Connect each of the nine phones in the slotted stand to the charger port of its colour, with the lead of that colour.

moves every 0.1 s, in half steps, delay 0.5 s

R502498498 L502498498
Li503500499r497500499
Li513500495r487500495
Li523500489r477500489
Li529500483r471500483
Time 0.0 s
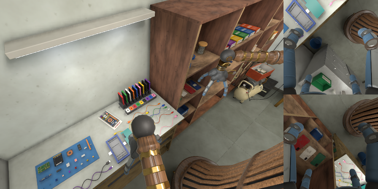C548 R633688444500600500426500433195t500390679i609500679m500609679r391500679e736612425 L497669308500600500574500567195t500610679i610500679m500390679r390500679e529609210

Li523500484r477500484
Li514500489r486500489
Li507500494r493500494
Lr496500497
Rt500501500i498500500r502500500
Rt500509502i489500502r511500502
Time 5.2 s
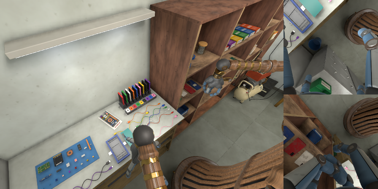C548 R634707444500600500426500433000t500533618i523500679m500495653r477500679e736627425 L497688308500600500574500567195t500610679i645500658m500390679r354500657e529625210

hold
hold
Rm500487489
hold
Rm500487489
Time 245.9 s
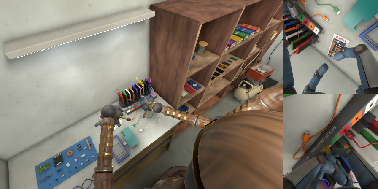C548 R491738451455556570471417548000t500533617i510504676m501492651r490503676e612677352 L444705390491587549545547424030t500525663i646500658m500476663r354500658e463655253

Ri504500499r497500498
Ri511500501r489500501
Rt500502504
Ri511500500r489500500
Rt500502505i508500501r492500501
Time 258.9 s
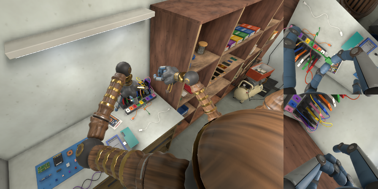C548 R524657444440544567471410533000t500533616i522500679m501492651r477500678e625680333 L479673400510599507552501415010t500515661i616500677m500485661r371500671e447630297

R503572440498492498500t500502505e544488458 L502482500
R503572440498490500500e542488464 L504480500
R503572440498490500500e537488468 L504480500e494486506
R499570440500490500500e533488471 L504480498e488476503
R485568441500494498500e525490483 L502472498e480460505
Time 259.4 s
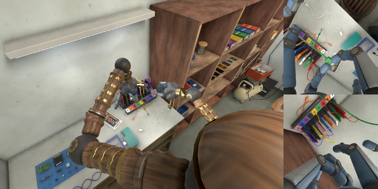C548 R524677427435545561467411531000t500533617i522500679m501492651r477500678e633678309 L479668400511599507552500415010t500515661i616500677m500485661r371500671e443623298

R469564443498496498500e510496494 L502460498e482458507
R452556446e502502508 L500446500e484458509
R444552451t500502504e489506514 L502438500e477440511
R448540460e485508515 L504444500e478440509
R463528470t500502505e489508518 L504458498e488464507
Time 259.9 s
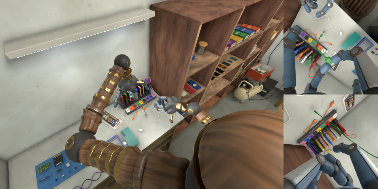C548 R523698410431546555463411529000t500533617i522500679m501492651r477500678e644674298 L479663400511599507552500415010t500515661i616500677m500485661r371500671e441619299

R481516481500498500500e495506516 L504476498e496486504
Re500502510
hold
hold
hold
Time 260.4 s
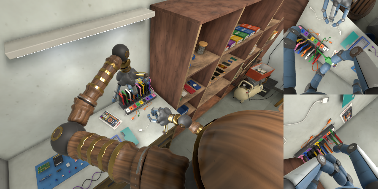C548 R510712397430547554462412529000t500533617i522500679m501492651r477500678e644674298 L478649400510599507552500415010t500515661i616500677m500485661r371500671e435605301

hold
Rt500502504 L504498500
hold
Rt500502505
hold
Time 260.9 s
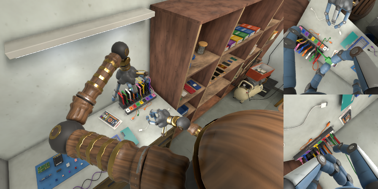C548 R508713395430547553462412528000t500533617i522500679m501492651r477500678e644674300 L479647400511599507552500415010t500515661i616500677m500485661r371500671e434603302

hold
hold
hold
hold
hold
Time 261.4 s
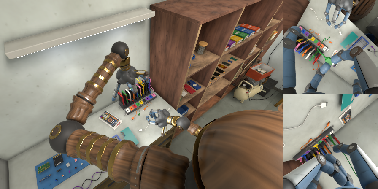C548 R508713396430547553462412528000t500533617i522500679m501492651r477500678e644674300 L479647401511599507552500415010t500515661i616500677m500485661r371500671e434603302

Rt500502504
hold
Rt500502505
hold
hold
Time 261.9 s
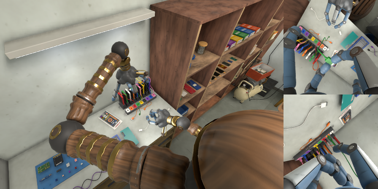C548 R508713396430547553462412528000t500533617i522500679m501492651r477500678e644674300 L479647400511599507552500415010t500515661i616500677m500485661r371500671e434603302

hold
hold
hold
hold
Rt500502504
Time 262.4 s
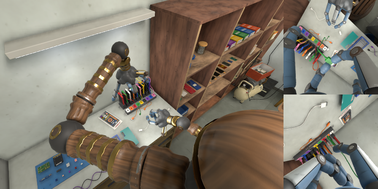C548 R508713396430547553462412528000t500533616i522500679m501492651r477500678e644674300 L479647400511599507552500415010t500515661i616500677m500485661r371500671e434603302

R500502502500500502500
R493512512502496506500t500502505
R483524521504492510500
R472538533503488512500
R466546541503488514500
R464536538503490512500
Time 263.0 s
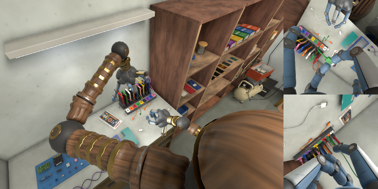C548 R508713396430547553462412528000t500533617i522500679m501492651r477500678e644674300 L479647400511599507552500415010t500515661i616500677m500485661r371500671e434603302

R465526528502494508500
R467520523
R471514519t500502504 L504498496
R477508513
R484506507t500502505
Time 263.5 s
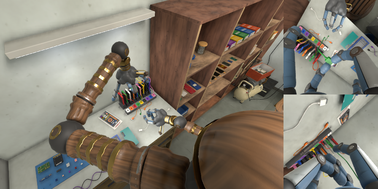C548 R501721402422539549469408523000t500533616i522500679m501492651r477500678e643677311 L479647400511599507552500415010t500515661i616500677m500485661r371500671e434603302

hold
R502500502
hold
hold
hold
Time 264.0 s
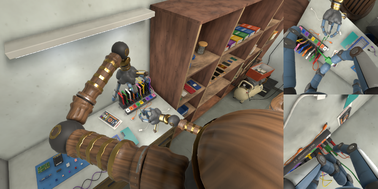C548 R492726409419536547472407522000t500533617i522500679m501492651r477500678e636679322 L479647400511599507552500415010t500515661i616500677m500485661r371500671e434603302

hold
R502498498t500502504
hold
Rt500502505
hold
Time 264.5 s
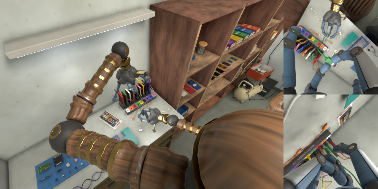C548 R491727409420536547471407522000t500533617i522500679m501492651r477500678e635680322 L479647401511599507552500415010t500515661i616500677m500485661r371500671e434603302

hold
R502498498i489500499r511500499
Ri484500495r515500496
Ri483500494r516500495
Ri482500491r518500491
Rt500502504i482500489r518500490
Ri481500487r519500488
Rt500502505i481500487
Rr518499488
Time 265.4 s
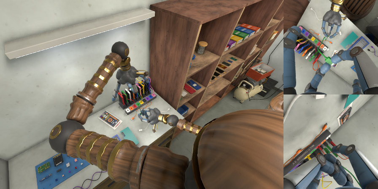C548 R491727409420536547471407522000t500533617i515500678m501492651r485500678e635680322 L479647401511599507552500415010t500515661i616500677m500485661r371500671e434603302

hold
hold
Ri491501497m499487488r509499497
Ri514501504r490499502
Rr488499502
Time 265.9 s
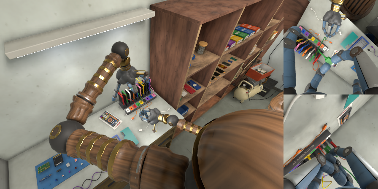C548 R491727409420536547471407522000t500533617i508500675m501492651r490501676e635680322 L479647401511599507552500415010t500515661i616500677m500485661r371500671e434603302

Rt500502504i513501503r489499501
Ri511501504r491500502
Rt500502505
hold
hold
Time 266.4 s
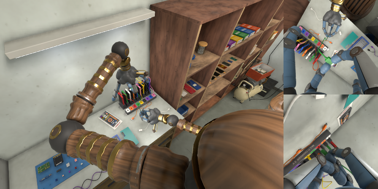C548 R491727409420536547471407522000t500533617i505499674m501492651r490501677e635680322 L479647401511599507552500415010t500515661i616500677m500485661r371500671e434603302

hold
R512494495
R523488487
R533484479
R541482476t500502504
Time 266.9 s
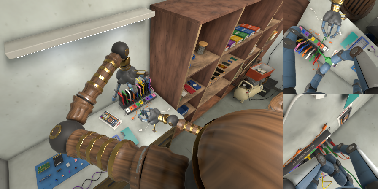C548 R491727409420536547471407522000t500533617i521500679m501492651r478500678e635680322 L479647401511599507552500415010t500515661i616500677m500485661r371500671e434603302

R545482474
R543480476t500502505
R533484479
R525490485
R514494493
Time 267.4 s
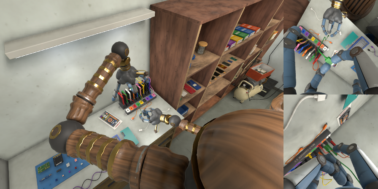C548 R495725407420536547471407522000t500533617i522500679m501492651r478500679e639679319 L479647401511599507552500415010t500515661i616500677m500485661r371500671e434603302

hold
hold
hold
Rt500502504
R498500502
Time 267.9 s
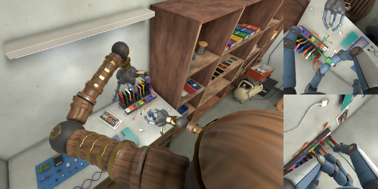C548 R505721401420536547471407522000t500533616i522500679m501492651r478500679e648677312 L479647400511599507552500415010t500515661i616500677m500485661r371500671e434603302

R488506507t500502505
R477512515502502498500
R469518523
R465518524502502498500
R467516523
R473514519
